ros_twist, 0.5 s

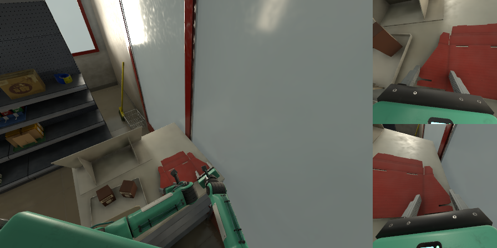R 619 23 35, 77 37 -51, 60 -68 42, 74. L 471 192 30, 33 60 -73, 65 -70 -29, 77. Base. Head 12 44. Camera 129 18 865, 70 15 -70, 21 -98 0

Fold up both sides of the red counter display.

right_twist: {linear: {x: 0.022, y: -0.026, z: -0.011}, angular: {x: 0.27, y: 0.25, z: -0.01}}
right_gripper: {position: 0.076}
left_twist: {linear: {x: -0.002, y: 0.002, z: 0.006}, angular: {x: 0.05, y: 0.05, z: 0.00}}
left_gripper: {position: 0.077}
cmd_vel: {linear: {x: 0.000, y: 0.000}, angular: {z: 0.000}}
head: {pan: 0.00, tilt: 0.00}
